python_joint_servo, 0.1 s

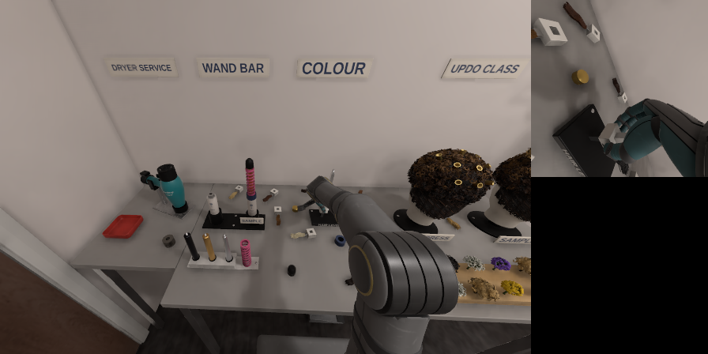R joints -5 12 -3 105 -42 31 24, 546 -50 70, 0 -41 -91, 100 0 0, 25, tips 13 21 104, 18 58 105, 3 59 105. Torso joints 348. Base. Camera 28 162 577, 82 3 -58, 3 -100 0
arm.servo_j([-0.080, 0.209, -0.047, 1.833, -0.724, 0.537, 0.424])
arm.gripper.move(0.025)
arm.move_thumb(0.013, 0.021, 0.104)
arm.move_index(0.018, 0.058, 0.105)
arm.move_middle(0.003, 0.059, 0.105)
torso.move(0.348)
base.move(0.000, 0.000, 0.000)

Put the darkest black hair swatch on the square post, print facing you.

arm.servo_j([-0.112, 0.259, -0.084, 1.884, -0.828, 0.459, 0.553])
arm.gripper.move(0.010)
arm.move_thumb(0.013, 0.027, 0.103)
arm.move_index(0.017, 0.054, 0.105)
arm.move_middle(0.004, 0.056, 0.105)
